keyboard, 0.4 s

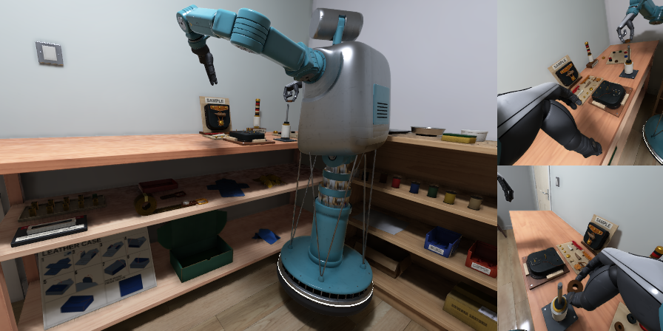R 239 -62 1388, -11 87 -49, -94 7 34, 15, tips 16 24 124, 15 64 125, 6 45 63. L -145 -105 975, 34 94 5, 13 0 -99, 81, tips 15 1 124, 21 -95 126, 5 -95 125. Base. Camera 996, 1 24 97, 100 -5 0

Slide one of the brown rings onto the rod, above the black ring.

R> a3 f4 s7 x14 thumb -1 -9 3 index -1 8 4 middle 0 0 1 L> x1
